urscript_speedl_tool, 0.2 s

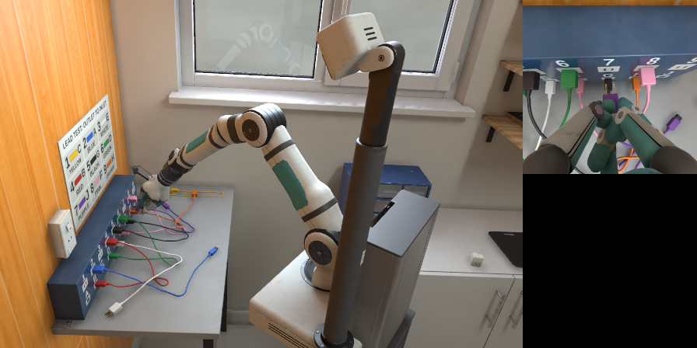R -387 840 1252, -61 79 5, 66 48 58, 19, tips 0 24 108, -23 9 81, 15 10 146, 4 -9 128, -16 -5 145. Base. Camera 944, 3 48 88, 100 -5 0

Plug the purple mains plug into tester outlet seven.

speedl(in_tool([0.000, 0.003, 0.006, 0.00, 0.00, 0.00]), a=5)
rq_move(249)
set_thumb([0.000, 0.000, 0.000])
set_index([0.000, 0.000, 0.000])
set_middle([0.000, 0.000, 0.000])
set_ring([0.000, 0.000, 0.000])
set_little([0.000, 0.000, 0.000])
set_base([0.000, 0.000, 0.00])
